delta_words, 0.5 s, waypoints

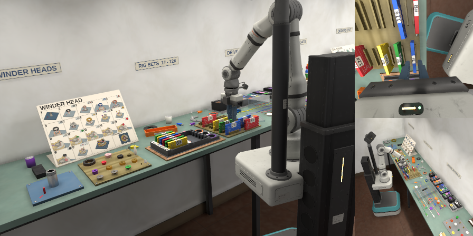R 238 425 1360, -1 100 0, 56 0 -83, 21. Base. Camera 509, -2 28 96, 100 8 0

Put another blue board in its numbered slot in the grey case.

R right 3 down 35 away 3 tipaway 0
